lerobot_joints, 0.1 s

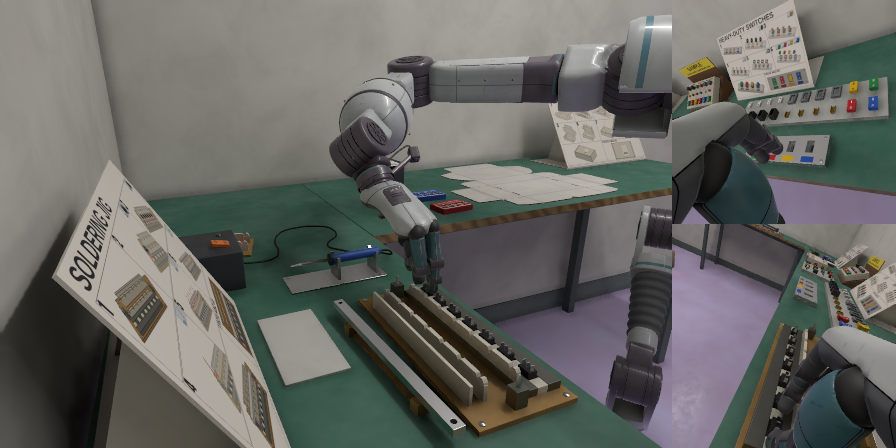R joints 80 92 -60 107 127 -50 -48, 586 -464 848, -6 21 -98, 67 74 11, 10, tips 22 37 153, 24 79 155, 9 55 86. L joints 122 30 -75 113 58 -97 77, 718 -23 1033, 0 0 -100, -100 0 0, 119, tips 22 14 152, 30 -130 154, 6 -130 154. Torso joints 341. Camera 1232 -228 1174, -80 -50 -32, -52 85 -3
{"right_j1.pos": 80.2, "right_j2.pos": 91.6, "right_j3.pos": -59.7, "right_j4.pos": 106.8, "right_j5.pos": 127.2, "right_j6.pos": -49.6, "right_j7.pos": -48.1, "right_grip.pos": 8, "right_thumb_x.pos": 22.1, "right_thumb_y.pos": 36.9, "right_thumb_z.pos": 152.9, "right_index_x.pos": 23.7, "right_index_y.pos": 79.5, "right_index_z.pos": 154.8, "right_middle_x.pos": 9.0, "right_middle_y.pos": 54.5, "right_middle_z.pos": 85.6, "left_j1.pos": 122.3, "left_j2.pos": 29.9, "left_j3.pos": -74.8, "left_j4.pos": 113.2, "left_j5.pos": 58.1, "left_j6.pos": -97.4, "left_j7.pos": 76.7, "left_grip.pos": 100, "left_thumb_x.pos": 21.5, "left_thumb_y.pos": 13.5, "left_thumb_z.pos": 151.9, "left_index_x.pos": 29.9, "left_index_y.pos": -129.7, "left_index_z.pos": 153.6, "left_middle_x.pos": 5.8, "left_middle_y.pos": -130.2, "left_middle_z.pos": 154.5, "t1.pos": 340.7}

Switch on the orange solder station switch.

{"right_j1.pos": 81.4, "right_j2.pos": 92.4, "right_j3.pos": -57.7, "right_j4.pos": 107.4, "right_j5.pos": 127.1, "right_j6.pos": -52.0, "right_j7.pos": -45.8, "right_grip.pos": 9, "right_thumb_x.pos": 21.1, "right_thumb_y.pos": 36.0, "right_thumb_z.pos": 153.0, "right_index_x.pos": 23.9, "right_index_y.pos": 79.9, "right_index_z.pos": 154.8, "right_middle_x.pos": 8.0, "right_middle_y.pos": 56.5, "right_middle_z.pos": 89.6, "left_j1.pos": 122.3, "left_j2.pos": 29.9, "left_j3.pos": -74.8, "left_j4.pos": 113.2, "left_j5.pos": 58.1, "left_j6.pos": -97.3, "left_j7.pos": 76.7, "left_grip.pos": 100, "left_thumb_x.pos": 21.5, "left_thumb_y.pos": 13.5, "left_thumb_z.pos": 151.9, "left_index_x.pos": 29.9, "left_index_y.pos": -129.7, "left_index_z.pos": 153.6, "left_middle_x.pos": 5.8, "left_middle_y.pos": -130.2, "left_middle_z.pos": 154.5, "t1.pos": 340.8}
